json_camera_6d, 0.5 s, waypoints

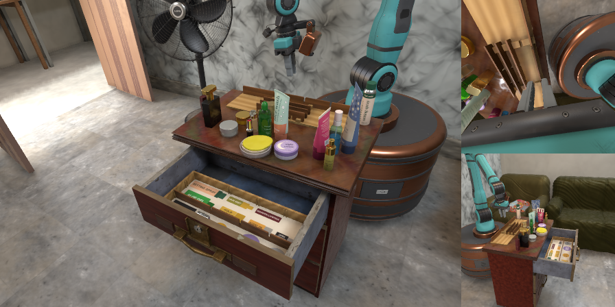R 211 -286 1039, 22 84 50, 55 -53 65, 16. Camera 1152, -8 -80 -59
{"arm": {"position": [0.211, -0.286, 1.039], "rotation": [-0.807, -0.130, 0.577, 0.547, -0.534, 0.645], "gripper": 0.016}}

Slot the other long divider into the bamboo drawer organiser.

{"arm": {"position": [0.218, -0.213, 1.093], "rotation": [-0.807, -0.131, 0.576, 0.548, -0.532, 0.646], "gripper": 0.016}}
